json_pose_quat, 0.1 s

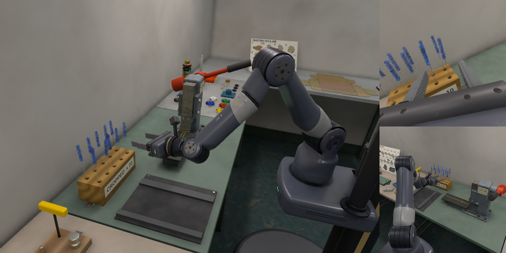R 679 185 163, 94 -30 -18, -30 -95 0, 62. Base. Camera 330 963 660, 20 -87 -46, -96 -26 6
{"arm": {"position": [0.679, 0.185, 0.163], "rotation": [0.098, 0.759, -0.119, 0.633], "gripper": 0.062}, "base": [0.000, 0.000, 0.000]}

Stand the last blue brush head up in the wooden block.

{"arm": {"position": [0.643, 0.197, 0.192], "rotation": [0.091, 0.799, -0.125, 0.581], "gripper": 0.080}}
